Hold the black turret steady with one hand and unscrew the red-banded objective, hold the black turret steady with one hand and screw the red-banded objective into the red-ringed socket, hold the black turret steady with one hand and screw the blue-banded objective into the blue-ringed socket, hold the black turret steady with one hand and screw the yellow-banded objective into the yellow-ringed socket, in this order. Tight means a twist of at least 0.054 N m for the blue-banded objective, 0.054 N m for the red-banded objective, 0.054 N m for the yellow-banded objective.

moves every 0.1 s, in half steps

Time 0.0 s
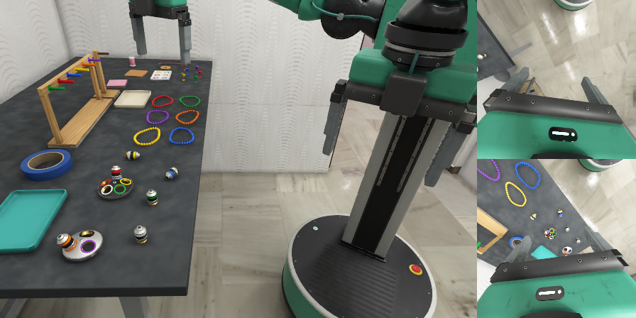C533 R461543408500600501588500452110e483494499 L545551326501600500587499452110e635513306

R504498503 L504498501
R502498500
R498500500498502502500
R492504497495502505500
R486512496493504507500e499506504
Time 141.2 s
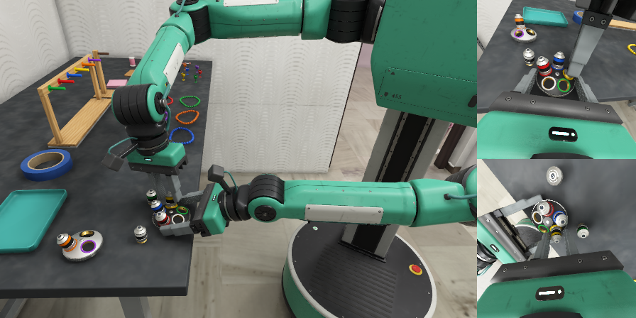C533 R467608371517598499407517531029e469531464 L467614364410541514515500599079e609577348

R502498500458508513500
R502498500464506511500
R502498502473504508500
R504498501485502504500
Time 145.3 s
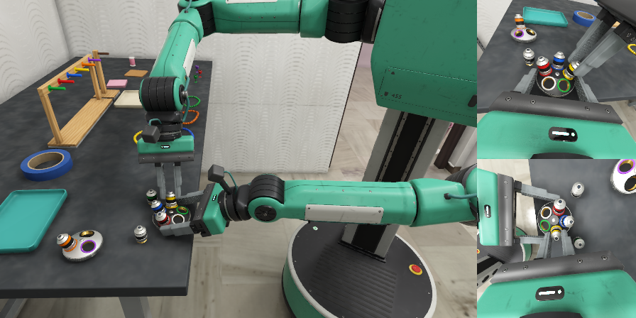C533 R467607371507594466400505494021e472530479 L467614364410541514515500599079e609577348

R502498500507600465500
R502498500507602465500
R502498500507602465500
R502498500507600465500
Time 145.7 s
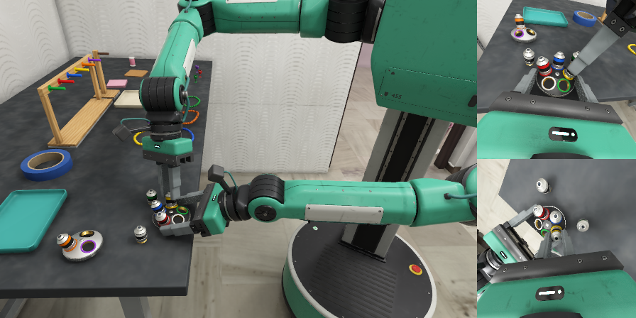C533 R467607371507594466427528562021e472530479 L467614364410541514515500599079e609577348

R502498500507600465500
R504498501507600465500e499496496
R504498501507602465500
R504498501507602465500
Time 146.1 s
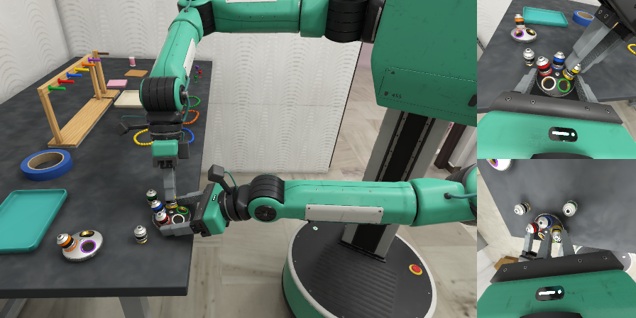C533 R467607371506594467496534594021e471530479 L467614364410541514515500599079e609577348

R502498500507600465500
R502498500505600464500
R502498500505600464500
R502498500507600465500
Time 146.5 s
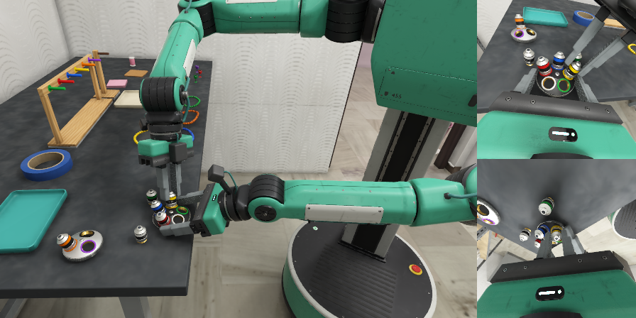C533 R467607371507594466560523577021e472531479 L467614364410541514515500599079e609577348

R502496500506590467500e499498496
R504496501504576472500
R504498501502546484500
hold
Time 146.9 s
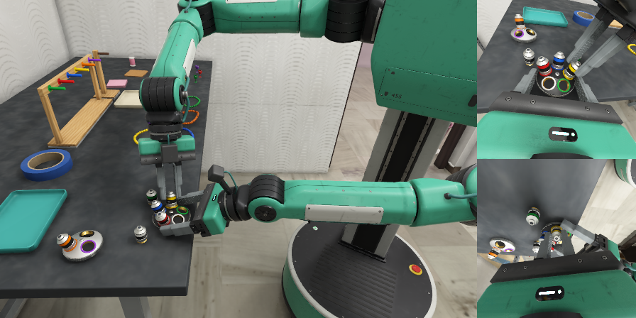C533 R467607371507594466594506535021e472530479 L467614364410541514515500599079e609577348

hold
hold
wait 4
R504498501500496502510
R504498501499486506505
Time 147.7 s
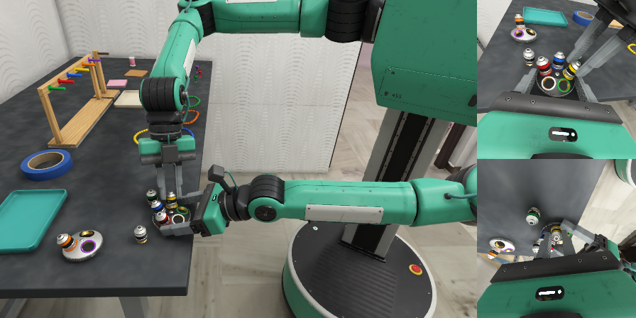C533 R468607371507594467593507537031e472530479 L467614364410541514515500599079e609577348

R502498500498450518500
R502496500494414529500
R502496500493398537500
R502498500493394539500e499498496
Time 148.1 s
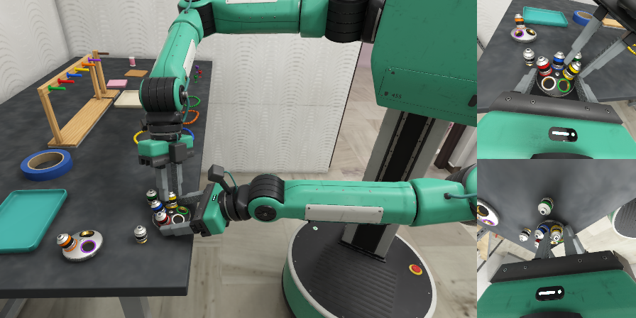C533 R467607371507594467552525582026e472531479 L467614364410541514515500599079e609577348

R502498500493392539500
R502496500493392539500
R502496500493394539500
R504496501493394539500
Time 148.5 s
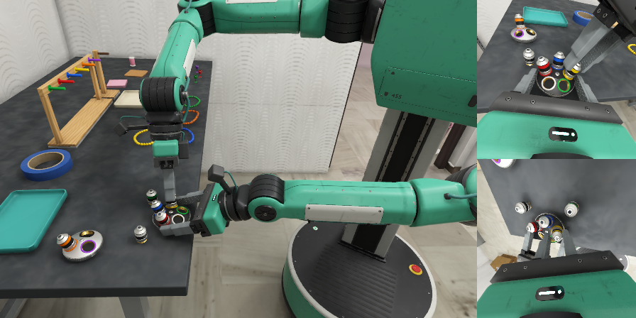C533 R467607371506594466472534590026e472530479 L467614364410541514515500599079e609577348

R504498501493392537500e499496496
R502498502493392537500
R502496500493394539500
R504498503493394539500
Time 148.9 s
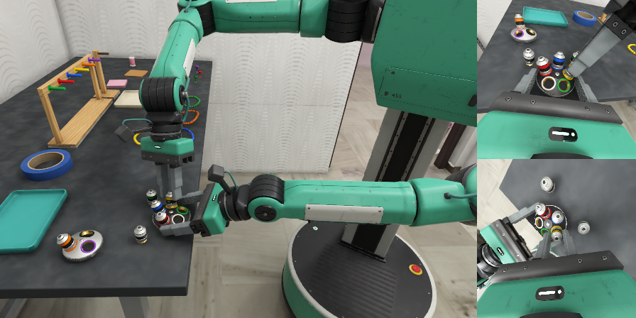C533 R468607371507594466410520539026e471530479 L467614364410541514515500599079e609577348

R502498500493392539500
R502498500493392539500
R502498500493394539500e499498496
R504496501493394537500
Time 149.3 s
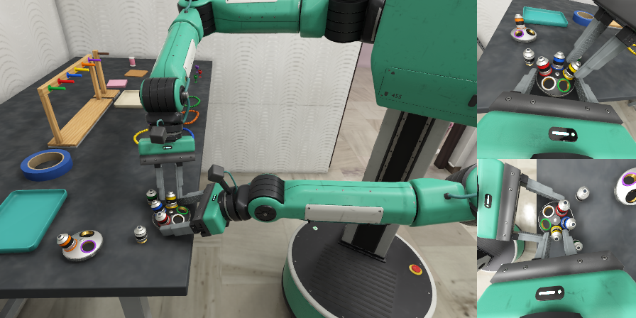C533 R467608371506594466407493463026e471530479 L467614364410541514515500599079e609577348

R502496500493392537500
R502498502493392539500
R504498503493394539500
R504496501493394539500e499496496
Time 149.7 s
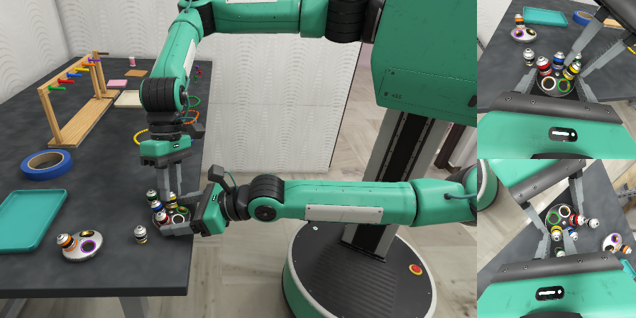C533 R468607371507594466465471411026e472530479 L467614364410541514515500599079e609577348

R502496500493392539500
R502496500493392539500
R502498500495394538500
R502498500495396538500
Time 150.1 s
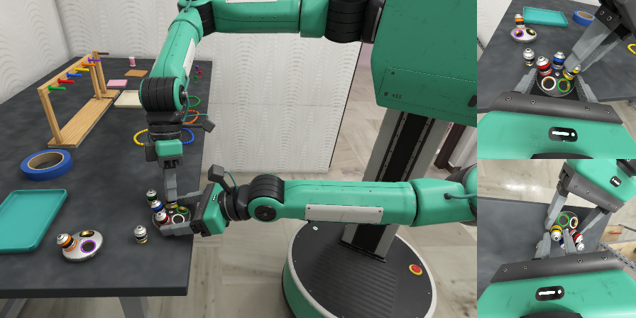C533 R467607371507594467545467417026e471530479 L467614364410541514515500599079e609577348

R504498501494406533500
R504498503494422527500
R502496500498454518500
R502496500
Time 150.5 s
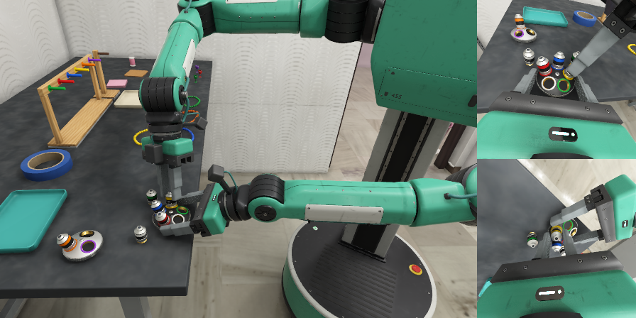C533 R467607371507594467582476448026e471530479 L467614364410541514515500599079e609577348

hold
hold
R502498500500504498491
R502498500501514494500e498492498
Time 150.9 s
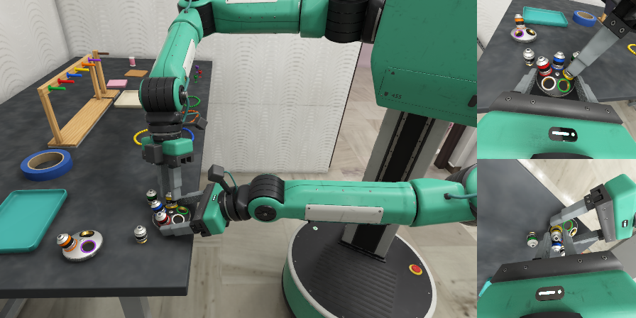C533 R467607371507594467580475446021e471530478 L467614364410541514515500599079e609577348

R504498501502550482500
R504496501506586471500
R504496501507604463500
R504496501505606462500
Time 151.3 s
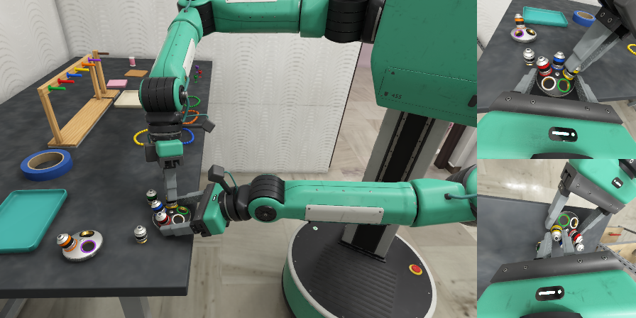C533 R467607371507594467528466410021e471530478 L467614364410541514515500599079e609577348

R504498501505606462500
R504496501507606463500
R502496500507608461500
R502496500505608460500e499496496
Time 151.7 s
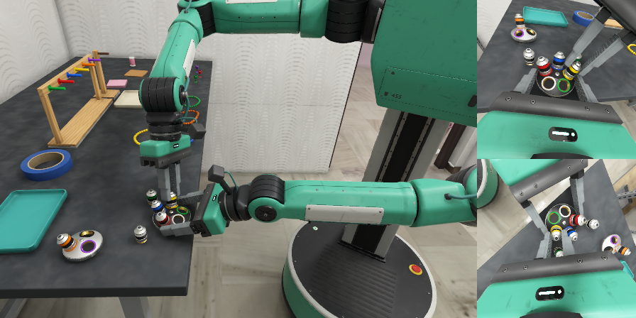C533 R467607371507594467448475418021e471530478 L467614364410541514515500599079e609577348

R504496501505608462500
R504496501507606463500
R504496501507606463500
R502496500505608462500
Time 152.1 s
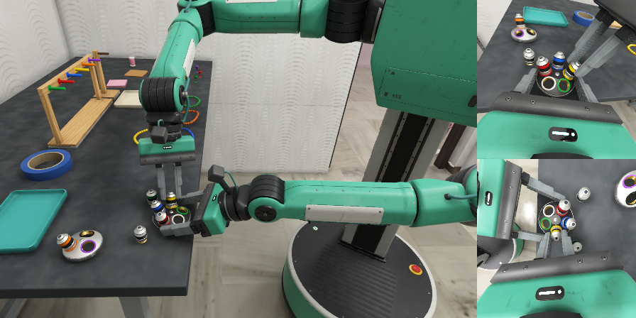C533 R467607371507594467402500479021e471530478 L467614364410541514515500599079e609577348

R504496501505608462500
R502496500505608462500e499500494
R502496500507606461500
R502496500507606461500
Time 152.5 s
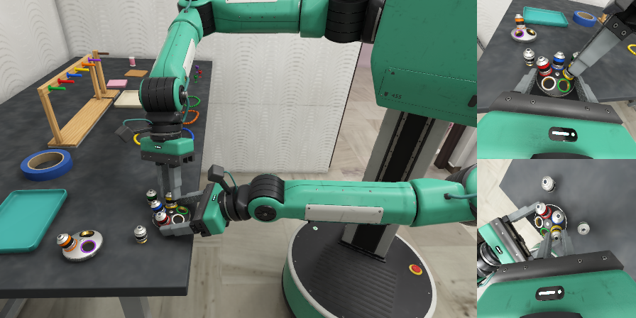C533 R467607371507594467420525554021e471530478 L467614364410541514515500599079e609577348

R504496501507608463500
R504496501507608463500
R502496500505608462500e499496496
R502496500505608462500
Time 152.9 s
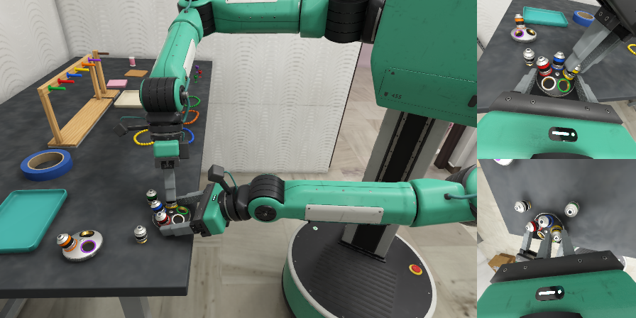C533 R468608371507594466490534593021e471530479 L467614364410541514515500599079e609577348

R502496500507606463500
R502496500507606463500
R502496500505608462500
R504496501505606462500
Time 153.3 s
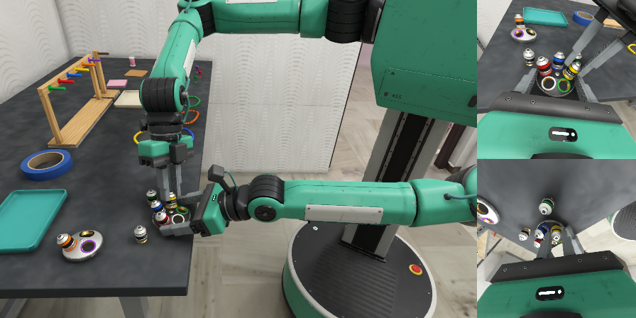C533 R467608371506594467566521572021e471530478 L467614364410541514515500599079e609577348

R504496501504594466500
R502496500504576472500e499496496
R502496500502546484500
hold
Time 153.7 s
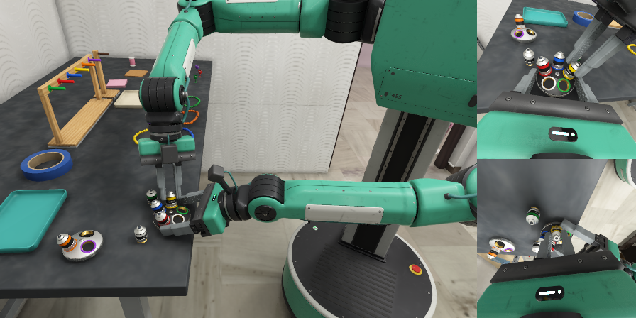C533 R467607371507594467594506535021e471530478 L467614364410541514515500599079e609577348

hold
R504496501500500500500
hold
R504496501500500500510
R502496502500496502505
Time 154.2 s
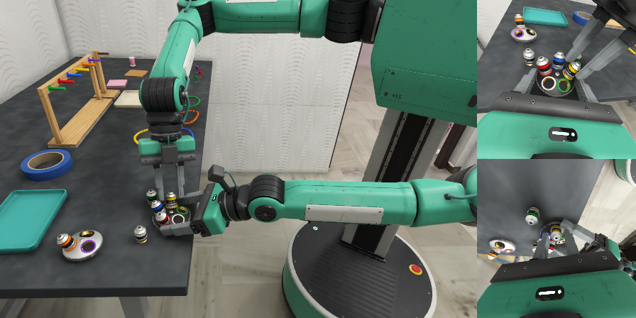C533 R468607371507594467594505535031e471530478 L467614364410541514515500599079e609577348

R502498502499486506500
R502498502496450518500
R504498501494414531500
R502498502493396537500
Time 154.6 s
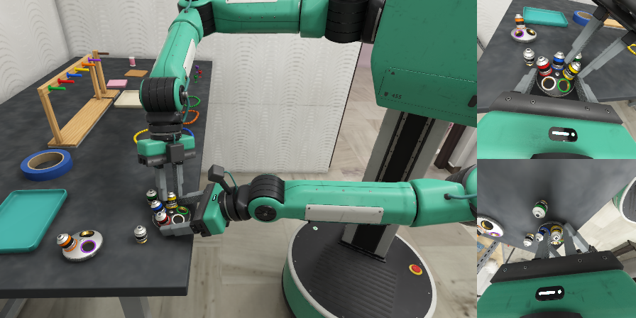C533 R468607371507594466568520570026e471530479 L467614364410541514515500599079e609577348

R502496500493394539500
R502496500493394539500
R504498501493394539500e499496496
R504498503493392539500
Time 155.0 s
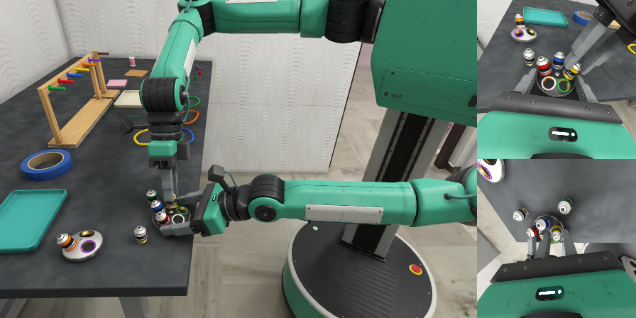C533 R468608371507594466492534594026e471530479 L467614364410541514515500599079e609577348

R502496500493392539500
R502498502493394539500
R502498500493394539500
R502496500493392539500
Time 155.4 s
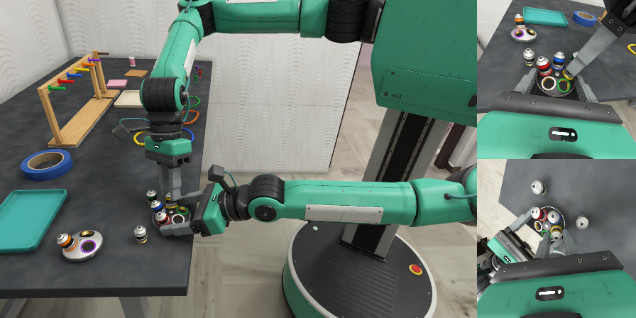C533 R467607371506594466421526556026e472530479 L467614364410541514515500599079e609577348

R502496500495392538500
R502498502495394538500e499498496
R504498501493394539500
R504496501493392539500
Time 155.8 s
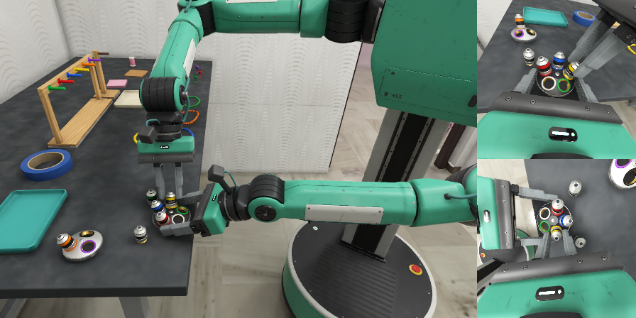C533 R468607371506594466402500482026e471530479 L467614364410541514515500599079e609577348

R504498503493392539500
R502498500493394537500e499496496
R502496500493394537500
R502496500493392539500
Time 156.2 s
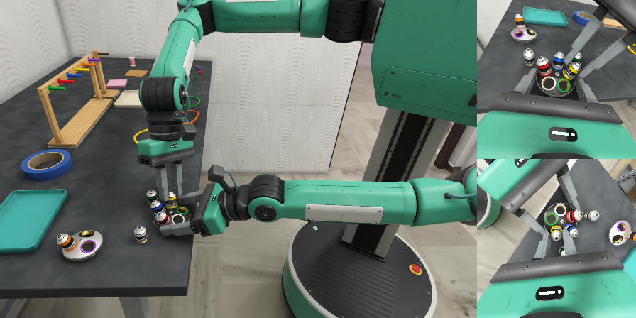C533 R467607371507594466438478425026e471530479 L467614364410541514515500599079e609577348

R502498502493392539500
R502498500493394539500
R502496500493394537500
R504496501495392538500
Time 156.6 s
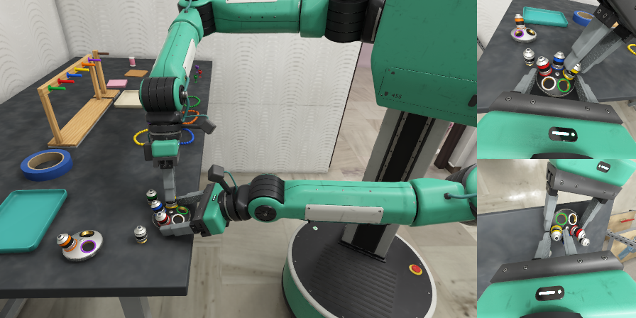C533 R467607371507594466526466410026e472530479 L467614364410541514515500599079e609577348

R504498501495394538500e499498496
R504498501493406535500
R502496500494424529500
R502498502498454516500
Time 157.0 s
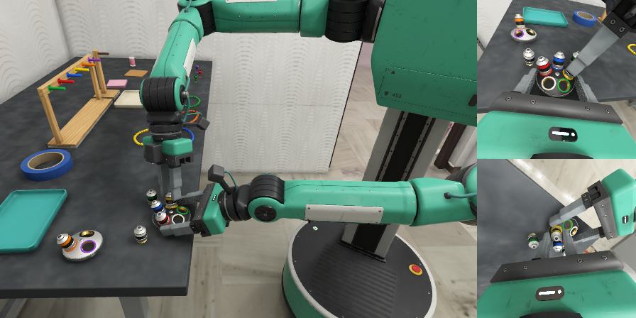C533 R467607371506594466580475445026e472530479 L467614364410541514515500599079e609577348

hold
R502498500500498502500
hold
hold
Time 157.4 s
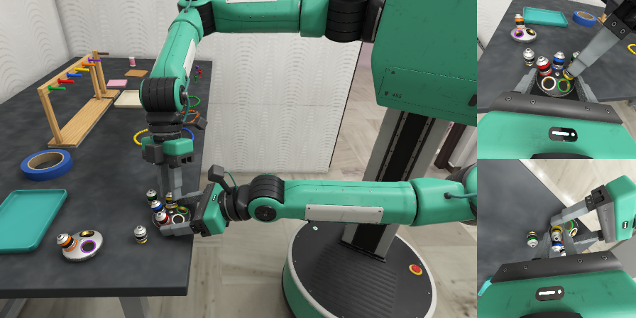C533 R467607371507594467582476448026e472530479 L467614364410541514515500599079e609577348

R504496501500504498491
R504496501501516494500
R502496500502550482500
R502496500506584471500
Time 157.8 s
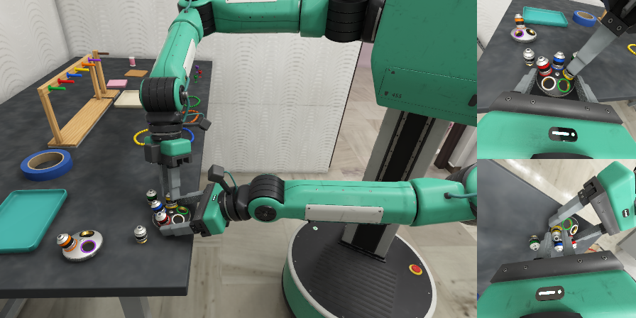C533 R467607371507594467564470429021e472530479 L467614364410541514515500599079e609577348

R502496500507602463500e498496498
R502496500505608462500
R502496500507608463500
R502496500507608463500
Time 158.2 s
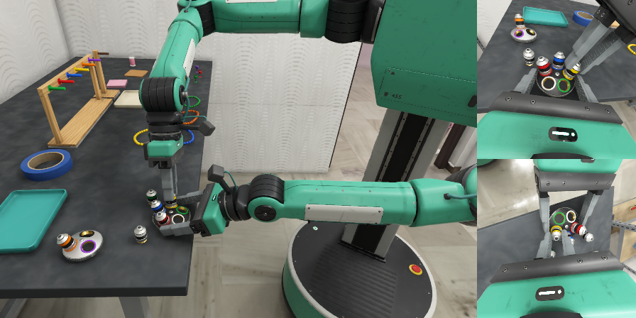C533 R467607371507594467487468406021e471530478 L467614364410541514515500599079e609577348

R502496500505608462500
R504498503505608462500
R504496503505606462500e499498494
R502496500507606463500
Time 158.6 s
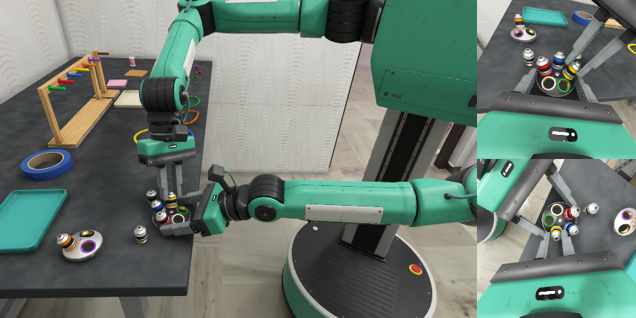C533 R467607371507594467425483437021e471530479 L467614364410541514516500599079e609577348

R502496500507608463500
R502498502505608462500
R504496503505608462500
R504496503507608463500e499498496
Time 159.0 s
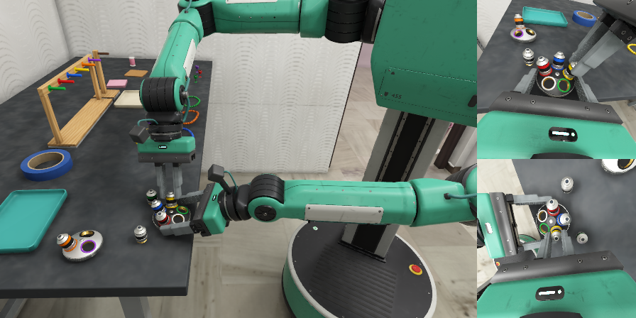C533 R467607371506594466403513519021e472530479 L467614364410541514516500599079e609577348

R502496500507606461500
R502496500507606461500
R502496500507608463500
R504496503507608463500
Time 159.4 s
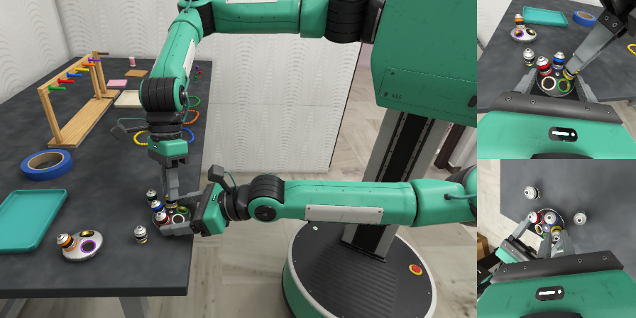C533 R467607371506594466451532581021e471530479 L467614364410541514515500599079e609577348

R504496503507606463500
R504496501507606463500e499496496
R504496501507608461500
R504496501507608461500
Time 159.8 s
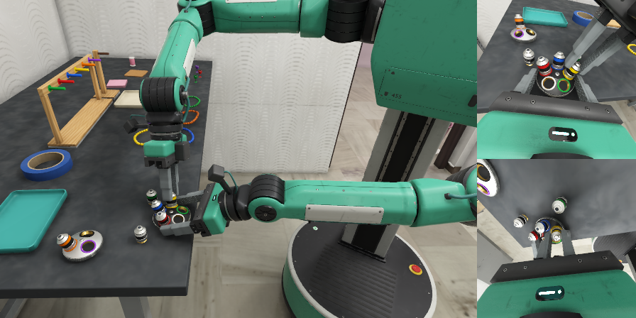C533 R467607371507594467521531593021e471530478 L467614364410541514516500599079e609577348

R502498500505608462500
R502496500505604462500
R502496502504594466500
R504496503506578473500
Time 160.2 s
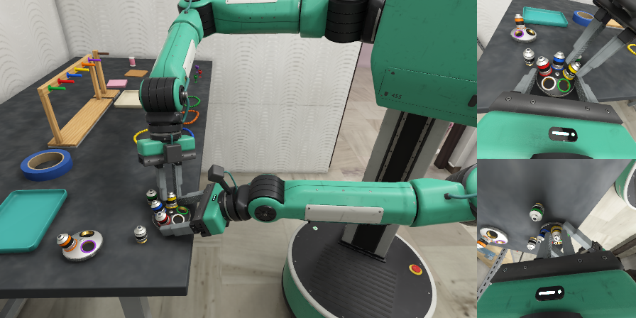C533 R467608371507594466588510547021e472531479 L467614364410541514515500599079e609577348

R504496501504546484500e499498496
R502496500501516494500
hold
hold
hold
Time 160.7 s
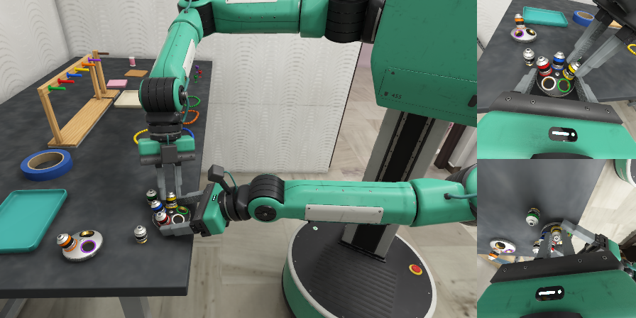C533 R467608371507594467594505535021e472530479 L467614364410541514515500599079e609577348

hold
hold
R504494503
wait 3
R502494500500496502510
R502494500499486506505
R502496500496450518500
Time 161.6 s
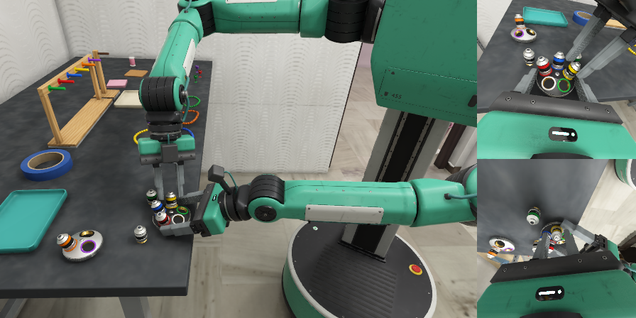C533 R467607371507594467592507539027e472530479 L467614364410541514515500599079e609577348

R504498503494414529500
R502498502493398537500
R502498500493394539500e499496496
R502498500493392539500
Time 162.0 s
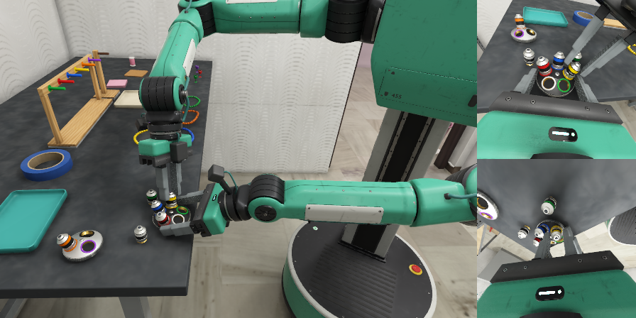C533 R467607371507594466543528586026e472530479 L467614364410541514515500599079e609577348

R504496501493392539500
R504498503493394539500
R502498500493394539500
R502498500493394539500
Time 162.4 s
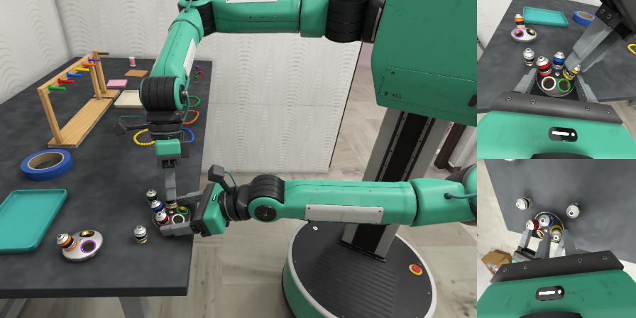C533 R467607371507594466462534586026e472530479 L467614364410541514515500599079e609577348

R502498500493392539500e499498496
R504496503493392539500
R502496500493394539500
R502498500495394538500
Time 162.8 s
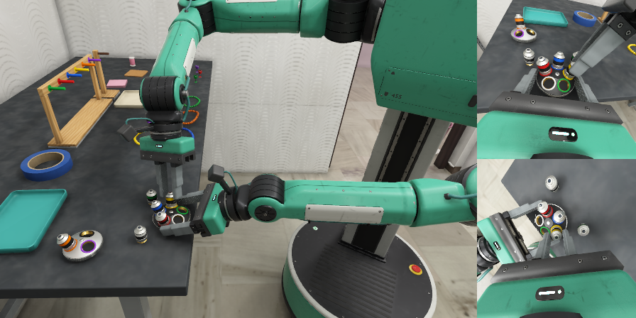C533 R467607371507594466406517530026e472530479 L467614364410541514515500599079e609577348

R502498500495392538500
R504496501493392539500e499496496
R504496503491394539500
R502496500493394539500
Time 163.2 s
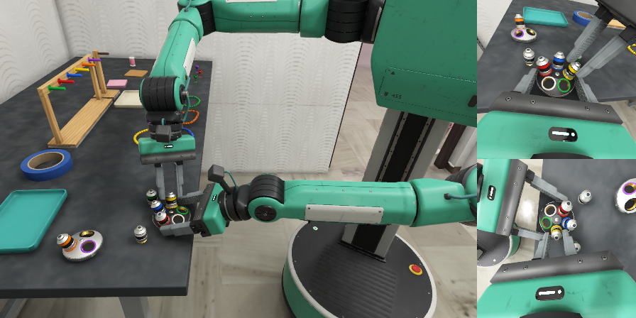C533 R467607371507594466411490455026e472530479 L467614364410541514515500599079e609577348

R502498500493392537500
R502498500493392537500
R502498502493394539500
R504496501493394539500
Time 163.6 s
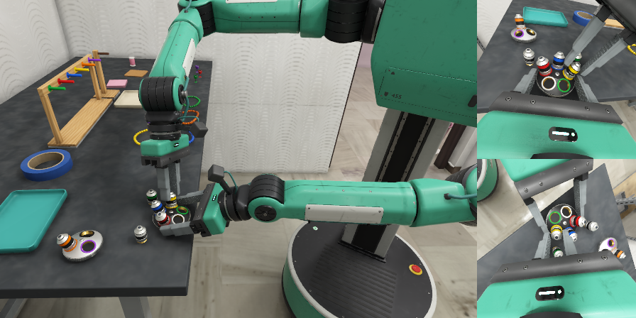C533 R467607371507594466474469409026e472530479 L467614364410541514515500599079e609577348

R504496501495392540500e499498496
R502498500495392540500
R502498500493396537500
R504498503494406533500
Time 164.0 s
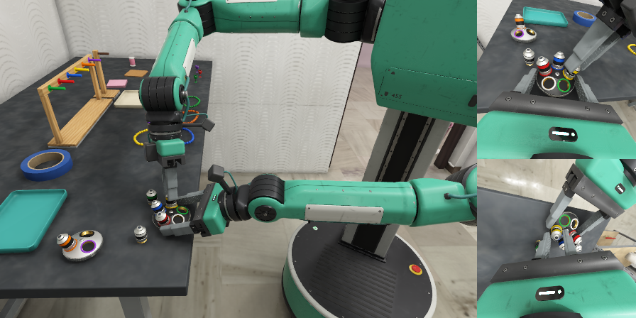C533 R467607371507594466553468422026e472530479 L467614364410541514515500599079e609577348

R502496502494422527500
R502496500498454518500
hold
hold
